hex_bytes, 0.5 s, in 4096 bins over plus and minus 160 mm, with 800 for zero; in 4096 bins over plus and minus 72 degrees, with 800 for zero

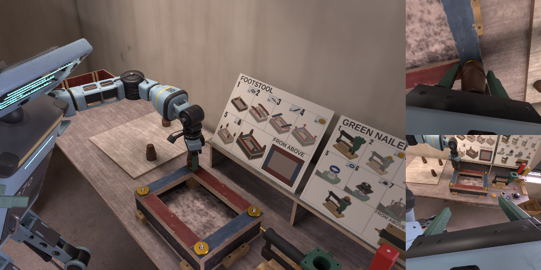R -392 459 489, 63 56 54, 75 -28 -59, 110. L -45 800 1040, 0 100 0, -24 0 97, 64. Base. Camera 923, 0 54 84, 100 1 0

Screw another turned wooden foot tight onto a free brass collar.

80080080080080080000080281764E7FF8017F26C4800800800
